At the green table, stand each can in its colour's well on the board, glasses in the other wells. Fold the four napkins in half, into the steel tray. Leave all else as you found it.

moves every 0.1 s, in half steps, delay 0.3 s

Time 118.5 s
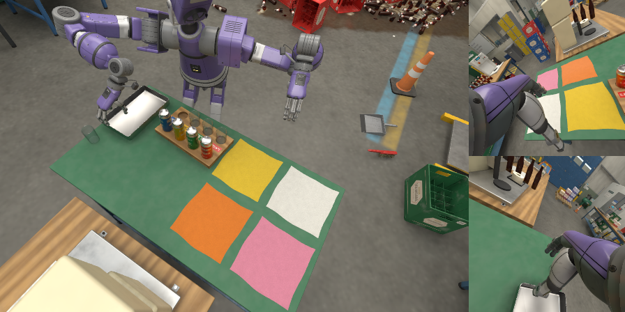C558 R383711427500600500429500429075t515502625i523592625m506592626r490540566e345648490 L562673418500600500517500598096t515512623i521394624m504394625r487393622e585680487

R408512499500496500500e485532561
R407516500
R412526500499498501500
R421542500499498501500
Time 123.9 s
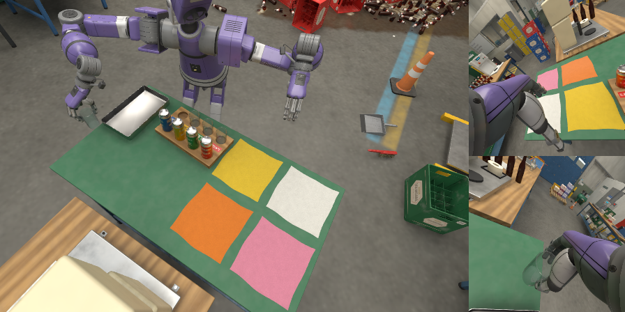C558 R357710427500600500424500435044t516512624i524572625m506569626r490543556e337660509 L562673418500600500517500599096t515512623i521394624m504394625r487393622e585680487

R591474502501518499500
R591476505501518499500e548460421
R588478508501518499500e555446431
R589480515500518500500e565432438
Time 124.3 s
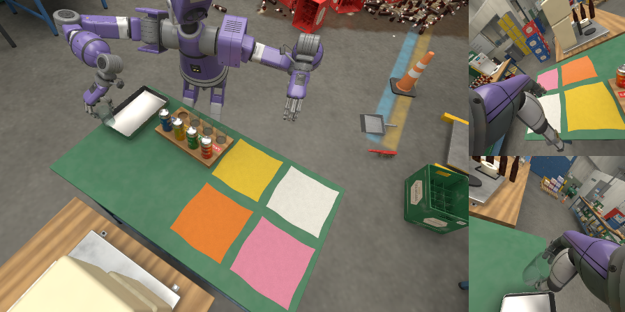C558 R376704427499600500416499446044t516512624i524572625m506569626r490543556e343652493 L562673418500600500517500599096t515512623i521394624m504394625r487393622e585680487

R588482525500516500500e569432447
R586486535501512499500e565450455
R581490544501508499500e562462460
R575494549501506499500e565452471
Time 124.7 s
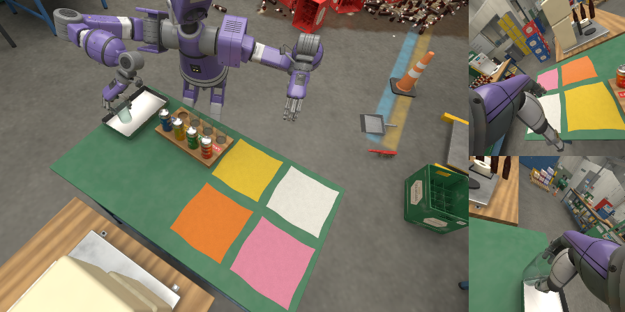C558 R396700429500600500409500458044t516512624i524572625m506569626r490543556e355640477 L562673418500600500517500599096t515512623i521394624m504394625r487393622e585680487

R574496556500506500500e569450476
R571500559501504499500e566466476
R568498559501504499500e568472477
R570498561501506499500e573474477
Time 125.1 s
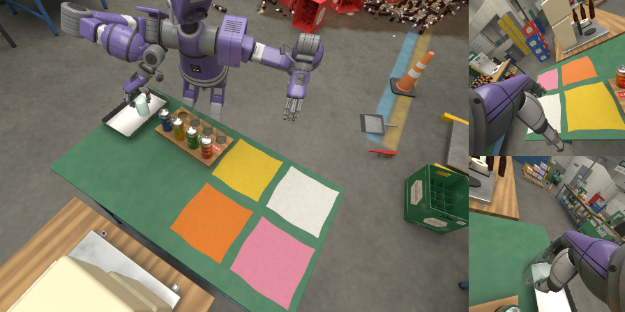C558 R414697438500600500406500465044t516512624i524572625m506569626r490543556e369629468 L562672418500600500517500599096t515512623i521394624m504394625r487393622e585680487

R570500561501506499500e579476480
R571500562501506499500e581488476
R570502561
R564520555500504497500
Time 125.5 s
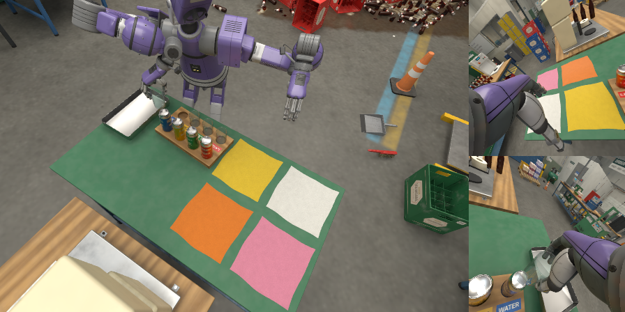C558 R429697451499600500405499469044t516512624i524572625m506569626r490543556e385622463 L562673418500600500517500599096t515512623i521394624m504394625r487393622e585680487

R554542545500504497500
R533566527
R511582508e535572450
R501592499e515612436
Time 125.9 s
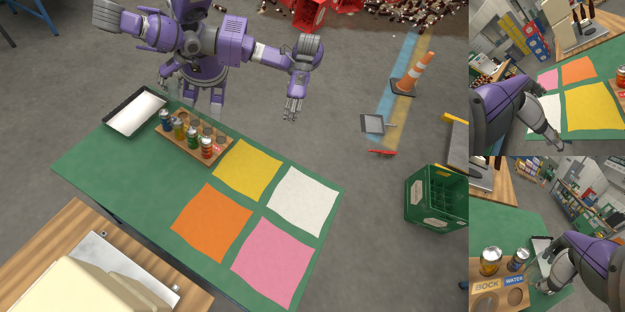C558 R443699464499600499404499472044t516512624i524572625m506569626r490543556e404620458 L562673418500600500517500599096t515512623i521394624m504394625r487393622e585680487

R500590497501500499500e508626443
R500580500e501622456 Le500502500
R501562501e494602472
R500550503e494586483
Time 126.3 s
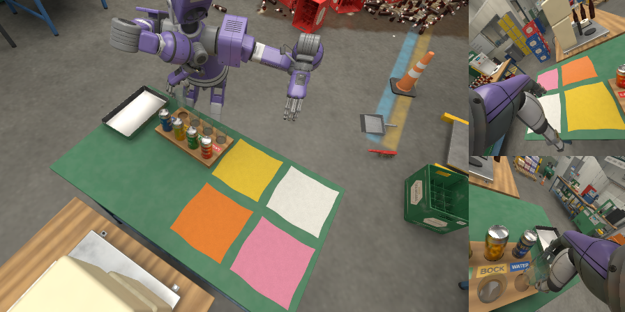C558 R447716467500600500404500473044t516512624i524572625m506569626r490543556e414634449 L562673418500600500517500598096t515512623i521394624m504394625r487393622e585680487

R500534500e494564492
R500518500e491534494
R500506500
hold
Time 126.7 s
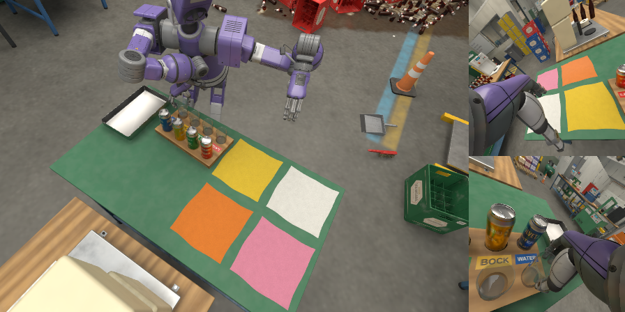C558 R448730467500600500404500473044t516512624i524572625m506569626r490543556e414658441 L562673418500600500517500598096t515512623i521394624m504394625r487393622e585680487

hold
R499500501
R493500504e490514499
R493502504e487524499
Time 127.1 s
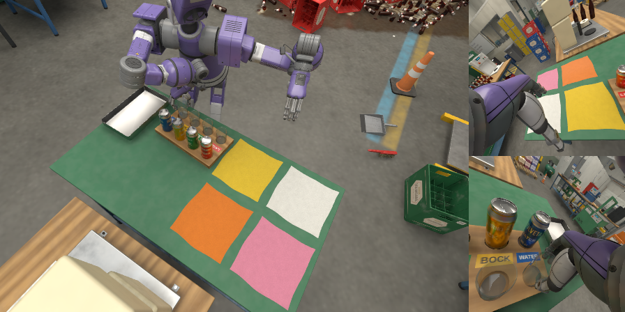C558 R448733467500600500404500473044t516512624i524572625m506569626r490543556e414662441 L562673418500600500517500599096t515512623i521394624m504394625r487393622e585680487

R496506501e490526499
R499510501e494526500
R500510500e494528500
R500510500e494528500
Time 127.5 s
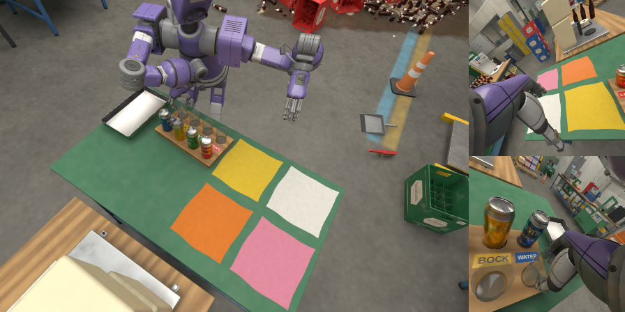C558 R447733468500600500404500473044t516512624i524572625m506569626r490543556e412665441 L562673418500600500517500599096t515512623i521394624m504394625r487393622e585680487

R500510500e494528500
R500510500e496522501
R500510500
R500508500
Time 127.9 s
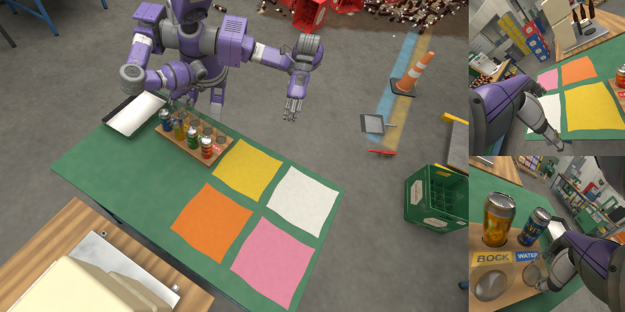C558 R446736468500600500404500473044t516512624i524572625m506569626r490543556e411671441 L562673418500600500517500598096t515512623i521394624m504394625r487393622e585680487

R501508501
R501506501
R500506500
R500506500
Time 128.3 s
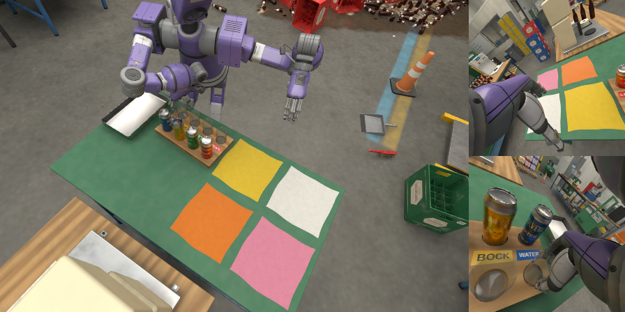C558 R446738468500600500404500473044t516512624i524572625m506569626r490543556e410674441 L562673418500600500517500598096t515512623i521394624m504394625r487393622e585680487

R500500500
hold
hold
R500500500
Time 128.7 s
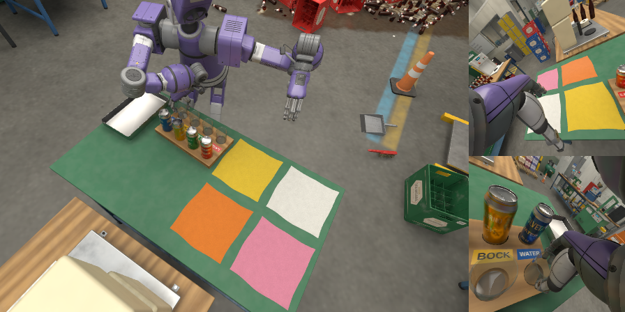C558 R447739468500600500404500473044t516512624i524572625m506569625r490543556e411675441 L562673418500600500517500599096t515512623i521394624m504394625r487393622e585680487

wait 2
Rt500514499i499493499m500494498
Rt500505500i500498500m500498500
Rt500499500i500501500m500501500
Rt500499500i500501500m500501500
Rt500498500i500502500m500502500
Rt500498500i500502500m500502500
Rt500496500i500506500m500506500r500500501
Rt500492500i500512500m500516500r500499505
Rt500490500i499515500m500518500
Rt500494500r500499505
Rt499500500m500506499r500499505
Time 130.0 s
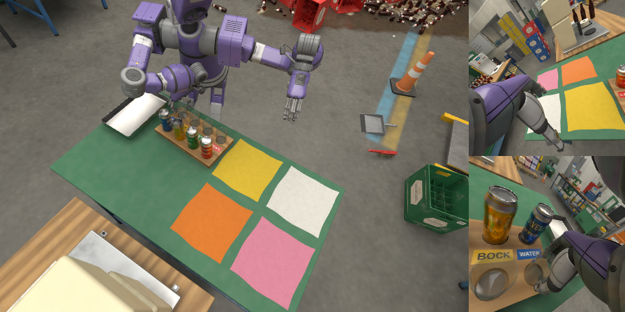C558 R447738468500600500404500473051t516508624i524576625m506573626r490543556e411675441 L562673418500600500517500599096t515512623i521394624m504394625r487393622e585680487

Rr500499505
R500498500t500503500r500499504
R500484500
R500462500t500501500
